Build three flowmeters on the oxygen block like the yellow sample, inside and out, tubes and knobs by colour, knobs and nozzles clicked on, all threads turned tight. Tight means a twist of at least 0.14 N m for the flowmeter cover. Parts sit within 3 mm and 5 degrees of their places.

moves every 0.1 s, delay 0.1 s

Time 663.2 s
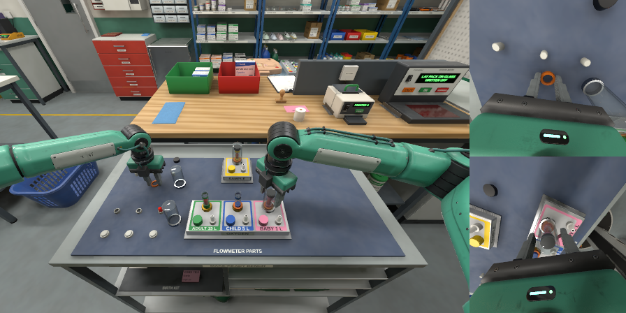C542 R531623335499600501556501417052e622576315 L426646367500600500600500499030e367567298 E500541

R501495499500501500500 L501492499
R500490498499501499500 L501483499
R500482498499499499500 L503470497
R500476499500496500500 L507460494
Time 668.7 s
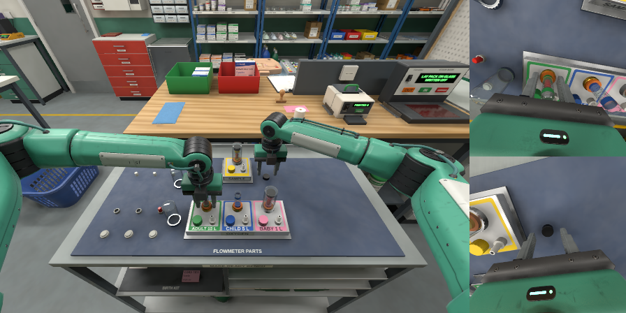C542 R535637376500600500600500500052e610580320 L480635336500600500600500500046e392562318 E500541

hold
hold
L500494499
L500487499
L500473499
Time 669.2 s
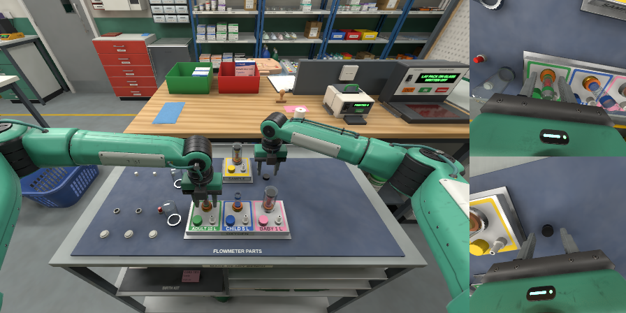C542 R535637376500600500600500500052e610580320 L480633335500600500600500500046e391561318 E500541

L500460499
L496453498
L491455498
L477465499
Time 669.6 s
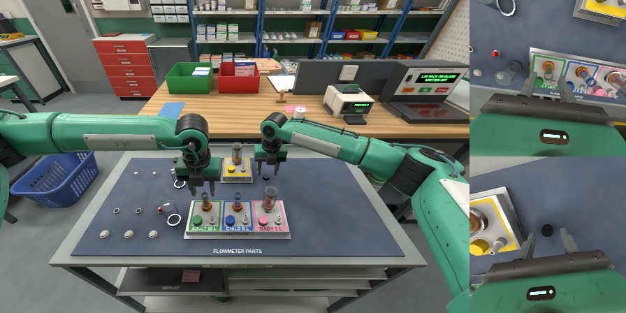C542 R535637376500600500600500500052e610580320 L479614335500600500600500500046e389552316 E500541

L463478500e469490477
L451491500e462497470
L447499501
L448511500
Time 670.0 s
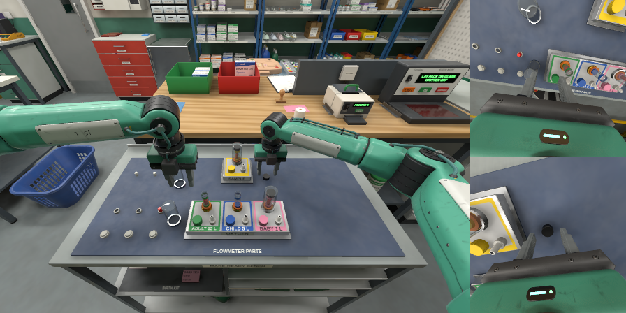C542 R535637376500600500600500500052e610580320 L463609336500600500600500500046e378549307 E500541

L453522501
L462533501
L472542500e486516484
L484543500e492516492
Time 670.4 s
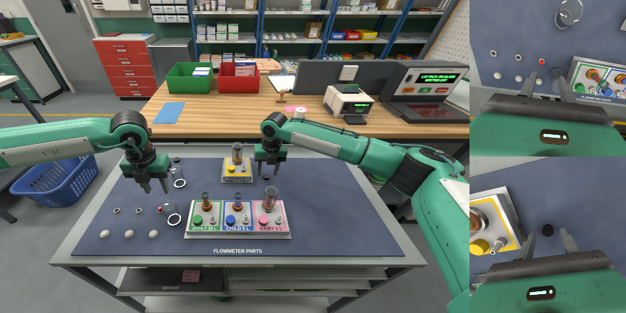C541 R535637376500600500600500500052e610580321 L444620336501600500600499500046e364556294 E500541

L493539500e498516499
R501499499 L498529499
L500518499
L501507500
